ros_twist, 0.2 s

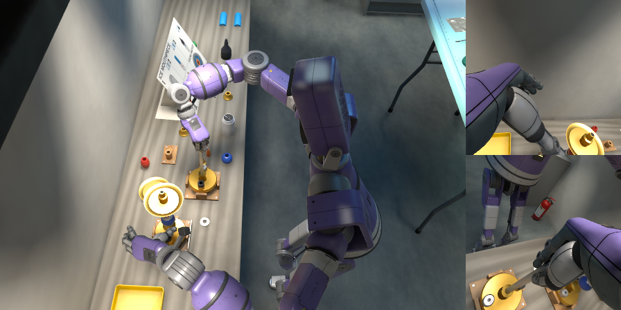R 434 -214 278, 1 0 -100, -64 77 -1, 8, tips 15 30 125, 24 52 126, 6 55 126, -10 40 66. L 517 231 475, 7 -76 -64, -100 -9 0, 96, tips 15 12 123, 21 -106 124, 4 -106 125, -13 -107 122. Base. Camera 291 733 1522, 2 -59 -81, -100 -5 2

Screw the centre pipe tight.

right_twist: {linear: {x: 0.004, y: 0.004, z: -0.002}, angular: {x: 0.00, y: 0.00, z: -0.92}}
right_gripper: {position: 0.000}
right_thumb: {thumb_x: 0.002, thumb_y: 0.055, thumb_z: -0.017}
right_index: {index_x: -0.004, index_y: -0.018, index_z: -0.011}
right_middle: {middle_x: 0.000, middle_y: -0.010, middle_z: -0.009}
right_ring: {ring_x: 0.000, ring_y: 0.000, ring_z: 0.000}
left_twist: {linear: {x: 0.000, y: 0.000, z: 0.000}, angular: {x: 0.00, y: 0.00, z: 0.00}}
left_gripper: {position: 0.096}
left_thumb: {thumb_x: 0.000, thumb_y: 0.000, thumb_z: 0.000}
left_index: {index_x: 0.000, index_y: 0.000, index_z: 0.000}
left_middle: {middle_x: 0.000, middle_y: 0.000, middle_z: 0.000}
left_ring: {ring_x: 0.000, ring_y: 0.000, ring_z: 0.000}
cmd_vel: {linear: {x: 0.000, y: 0.000}, angular: {z: 0.00}}
